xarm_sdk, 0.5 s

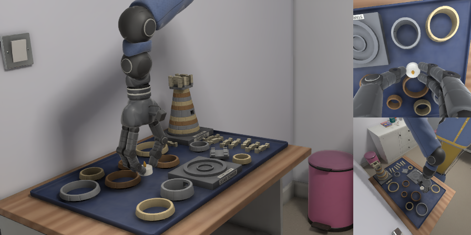R 729 88 80, 0 0 -100, 20 98 0, 28, tips 0 -26 177, 15 24 178, -15 25 178. Base. Camera -23 945 515, 58 -77 -27, -81 -58 -7
arm.set_servo_cartesian([728.5, 87.6, 79.8, -179.9, 0.2, 168.6])
arm.set_gripper_position(154)
arm.move_thumb(0.0, -25.7, 176.5)
arm.move_index(15.2, 23.6, 178.0)
arm.move_middle(-15.2, 25.2, 177.9)
base.move(0.0, 0.0, 0.0)

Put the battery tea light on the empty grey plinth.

arm.set_servo_cartesian([673.6, -8.0, 85.2, -179.6, -0.2, 168.6])
arm.set_gripper_position(69)
arm.move_thumb(0.0, -17.6, 174.1)
arm.move_index(15.2, 17.4, 176.3)
arm.move_middle(-15.2, 19.2, 175.9)
base.move(0.2, 0.2, 0.0)
